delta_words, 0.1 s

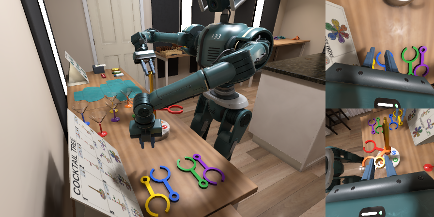R -72 261 917, 32 72 -62, -89 1 -45, 27. L -70 448 569, -1 96 28, 100 -1 7, 28. Base. Camera 566, -1 46 89, 100 2 0

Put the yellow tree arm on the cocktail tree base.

R left 6 up 45 near 36 tipnear 1 cw 1 close 25 L right 6 down 27 near 56 tipnear 7 ccw 10 tipright 1
